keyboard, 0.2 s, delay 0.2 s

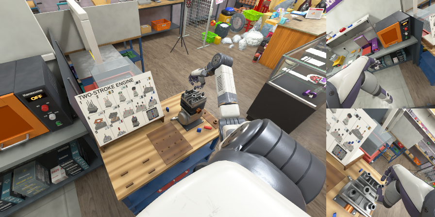R 187 537 676, 0 100 -1, -66 0 75, 12, tips 17 28 106, 17 66 108, 6 44 74, -10 40 66, -22 39 59. L -575 303 -156, 12 98 12, 70 0 -71, 96, tips 15 12 123, 21 -106 124, 4 -106 125, -13 -107 122, -28 -104 102. Base. Head -44 47. Camera 818, 0 73 68, 100 0 0

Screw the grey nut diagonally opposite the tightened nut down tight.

R> d2 f5 w8 q10
